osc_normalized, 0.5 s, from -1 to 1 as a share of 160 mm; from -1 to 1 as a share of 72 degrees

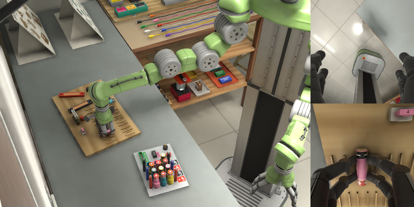R 576 -509 32, 0 0 -100, -36 -93 0, 13, tips 19 -15 146, 18 14 146, -18 14 146, -18 -16 147. L 491 273 160, 0 0 -100, 31 -95 0, 126, tips 18 74 147, 18 -74 147, -18 -74 147, -18 74 147. Base. Camera 1392 463 1415, -55 -46 -70, -63 78 -1

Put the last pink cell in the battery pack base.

[-0.001, 0.001, 0.139, 0.001, 0.000, 0.256, 1.00, 0.000, 0.000, 0.000, 0.000, 0.000, 0.000, 0.000, 0.000, 0.000, 0.000, 0.000, 0.000, -0.001, -0.001, 0.001, 0.000, 0.000, 0.000, -1.00, 0.000, 0.000, 0.000, 0.000, 0.000, 0.000, 0.000, 0.000, 0.000, 0.000, 0.000, 0.000, 0.000, 0.000, 0.000]
